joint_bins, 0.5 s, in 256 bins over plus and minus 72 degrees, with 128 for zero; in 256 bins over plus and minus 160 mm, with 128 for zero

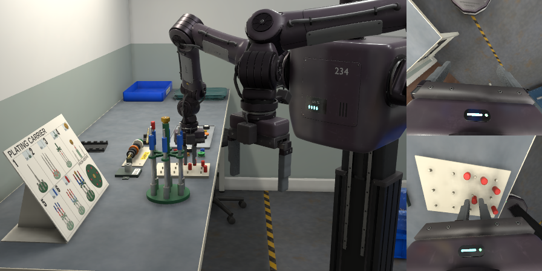R joints 139 62 97 95 37 17 50, 22 -652 49, 0 0 -100, -83 56 0, 21. L joints 129 17 -118 90 -75 37 158, 506 76 315, 0 0 -100, 0 100 0, 110. Torso joints 732. Base. Camera 1198 642 659, -67 -69 -28, -72 70 -1

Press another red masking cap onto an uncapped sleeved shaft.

127 131 131 126 125 127 127 0 128 128 128 128 128 128 128 255 128 128 128 128
